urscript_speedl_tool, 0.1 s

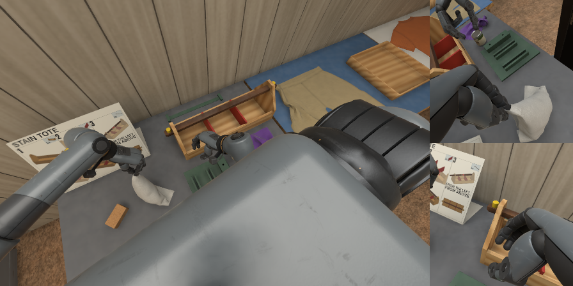R -61 642 274, -38 91 -15, -52 -7 85, 32, tips 17 22 123, 26 71 124, 6 71 124, -13 40 66. L -304 646 190, -18 95 -25, -91 -26 -32, 0, tips 14 -42 123, 24 -49 125, 6 -51 124, -14 -43 56. Base. Head -36 64. Camera 847, 0 90 44, 100 0 0

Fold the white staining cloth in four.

speedl(in_tool([0.000, 0.000, 0.000, 0.00, 0.00, 0.00]), a=5) # right
rq_move(169) # right
set_thumb([0.000, 0.000, 0.000]) # right
set_index([0.000, 0.000, 0.000]) # right
set_middle([0.000, 0.000, 0.000]) # right
set_ring([0.000, 0.000, 0.000]) # right
speedl(in_tool([-0.045, 0.078, 0.146, 0.06, -0.06, -0.12]), a=5) # left
rq_move(254) # left
set_thumb([0.000, 0.000, 0.000]) # left
set_index([0.000, 0.000, 0.000]) # left
set_middle([0.000, 0.000, 0.000]) # left
set_ring([0.000, 0.000, 0.000]) # left
set_base([0.000, 0.000, 0.00])
set_head([0.00, 0.00])
